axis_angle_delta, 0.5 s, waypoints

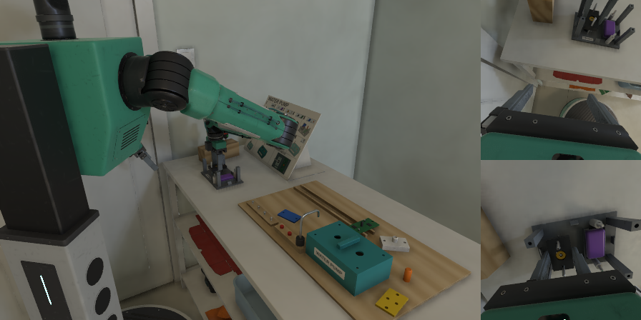R 560 -212 47, -1 0 -100, -78 -63 1, 43. L 450 35 96, 33 -41 -85, -78 -62 0, 110. Base. Camera -644 -571 610, 90 19 -40, 20 -98 -3

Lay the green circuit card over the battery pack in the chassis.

right position: 0.0 0.0 0.2; gripper: 5.8
left position: 0.0 0.0 0.0
base: 0.0 0.0 0.0
